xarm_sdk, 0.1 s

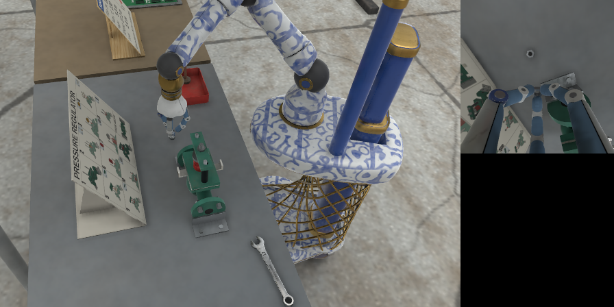R 472 202 101, 1 0 -100, -88 47 -1, 13, tips 0 -14 146, 13 7 146, -13 7 146. Base. Camera 221 1095 1063, 4 -65 -76, -99 -14 7
arm.set_servo_cartesian([472.0, 201.8, 101.5, -179.7, 0.3, -118.0])
arm.set_gripper_position(77)
arm.move_thumb(0.0, -14.4, 145.9)
arm.move_index(12.6, 7.0, 145.7)
arm.move_middle(-12.6, 7.2, 146.2)
base.move(0.0, 0.0, 0.0)

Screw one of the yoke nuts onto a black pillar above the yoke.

arm.set_servo_cartesian([466.2, 209.0, 128.6, -179.7, 0.3, -111.4])
arm.set_gripper_position(3)
arm.move_thumb(0.0, -10.5, 144.1)
arm.move_index(7.3, 4.5, 142.9)
arm.move_middle(-6.5, 3.7, 143.2)
base.move(0.1, 0.0, 0.0)
